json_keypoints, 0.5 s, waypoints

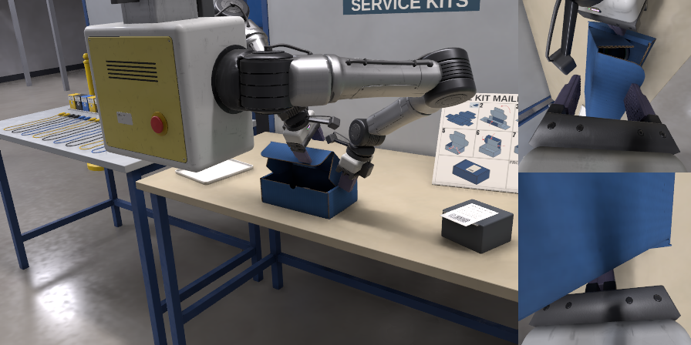R 475 -134 886, 0 38 -92, 100 2 1, 0. L 424 -55 998, 55 1 -84, -84 -1 -55, 71. Base. Camera -694 -838 1416, 71 62 -33, 64 -77 -7
{"right": {"points": [474.7, -180.0, 996.7, 464.9, -134.4, 885.7, 484.9, -134.1, 885.9]}, "left": {"points": [358.6, -56.0, 1098.5, 386.4, -55.4, 973.3, 462.2, -54.5, 1022.9]}, "base": [0.0, 0.0, 0.000]}

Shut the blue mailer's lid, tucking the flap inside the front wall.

{"right": {"points": [470.4, -177.8, 985.4, 459.0, -135.1, 873.3, 479.5, -134.7, 873.3]}, "left": {"points": [368.2, -55.4, 1053.1, 393.2, -55.1, 927.2, 470.1, -53.9, 975.2]}, "base": [0.2, -0.1, 0.000]}
